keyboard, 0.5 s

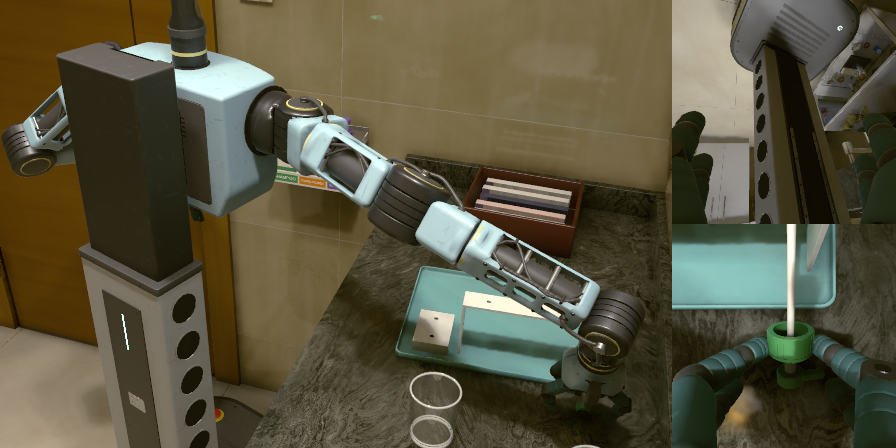R 377 791 840, 9 92 37, 97 0 -25, 27, tips 19 -16 131, 19 26 134, -19 41 131, -19 -42 131. L -369 859 1487, 7 83 -56, 99 -12 -7, 112, tips 19 66 131, 19 -66 131, -19 -66 131, -19 66 131. Base. Camera 1644, 1 51 86, 100 -1 0

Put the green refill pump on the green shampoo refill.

R> a31 r9 s20 k5 q8 j1 x14
